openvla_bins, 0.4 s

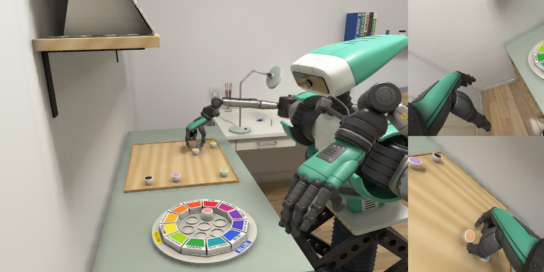R -41 41 1511, 2 95 31, -99 6 -13, 27, tips 15 17 125, 15 76 126, 6 43 74, -10 40 66, -22 40 59. L 192 138 568, 2 95 32, 91 -15 39, 96, tips 15 12 123, 21 -106 124, 4 -106 125, -13 -107 122, -28 -104 102. Base. Camera 570, -2 -95 -32

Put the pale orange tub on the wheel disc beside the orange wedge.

128 142 133 128 128 128 74 128 128 128 128 128 128 128 128 128 128 128 128 128 128 128 128 128 128 128 128 128 255 128 128 128 128 128 128 128 128 128 128 128 128 128 128 128 128 128 128
